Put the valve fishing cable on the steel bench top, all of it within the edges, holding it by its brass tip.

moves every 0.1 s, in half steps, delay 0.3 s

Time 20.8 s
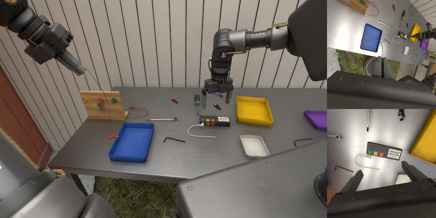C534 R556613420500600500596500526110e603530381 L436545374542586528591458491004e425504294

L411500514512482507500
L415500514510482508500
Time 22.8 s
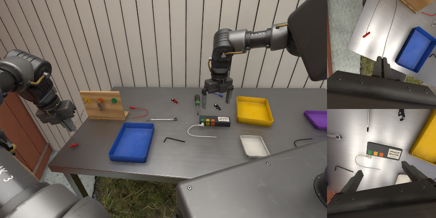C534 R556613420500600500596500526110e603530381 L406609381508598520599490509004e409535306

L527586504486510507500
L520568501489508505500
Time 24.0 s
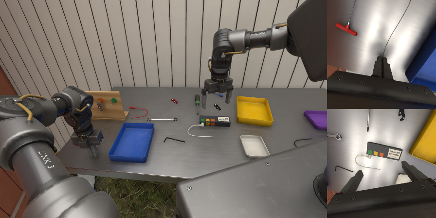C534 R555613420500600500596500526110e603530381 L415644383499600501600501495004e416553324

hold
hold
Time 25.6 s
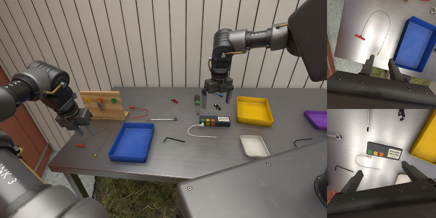C534 R556613420500600500596500526110e603530381 L416614384509597523600493494041e408540307

hold
hold
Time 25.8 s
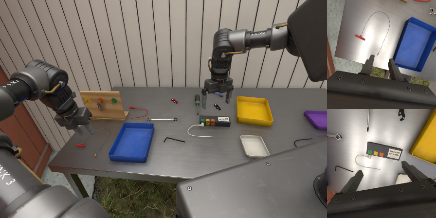C534 R556613420500600500596500526110e603530381 L416614384509597523600492494041e408539307

hold
hold
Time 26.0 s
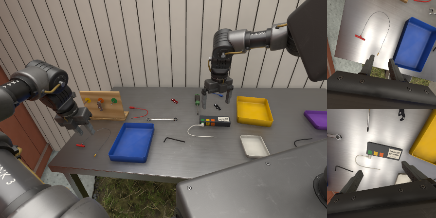C534 R556613420500600500596500526110e603530381 L416614384509597523599492494041e408540307

hold
hold
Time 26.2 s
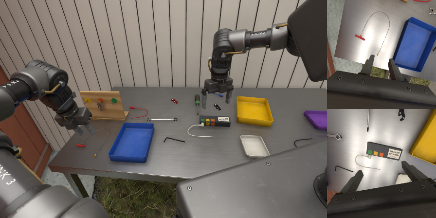C534 R556613420500600500596500526110e603530381 L416614384509597523599492494041e408540307

hold
hold
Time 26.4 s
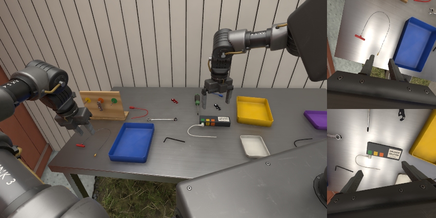C534 R556613420500600500596500526110e603530381 L416614384509597523599492494041e408540307

hold
hold
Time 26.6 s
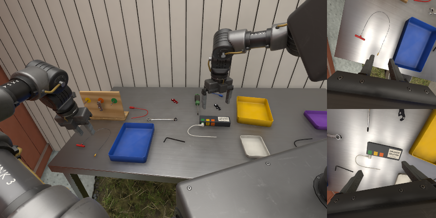C534 R556613420500600500596500526110e603530381 L416614384509597523599492494041e408540307

done
